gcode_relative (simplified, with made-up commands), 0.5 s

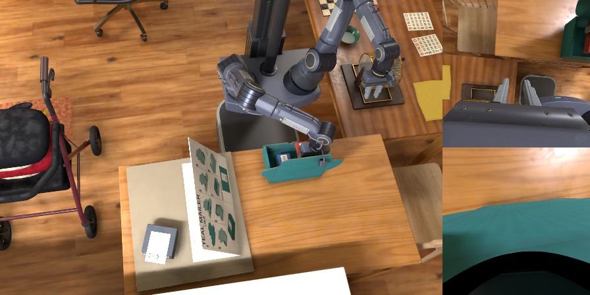R 507 49 945, 6 -14 -99, 0 -99 14, 57. L 312 336 1086, 25 0 -97, 0 -100 0, 30. Base. Camera 1101 -427 2575, -39 7 -92, 14 99 2

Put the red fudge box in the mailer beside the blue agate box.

T1 G91 G1 X1.1 Y0.0 Z-63.6 A-0.2 B0.1 C-0.1 S71.9
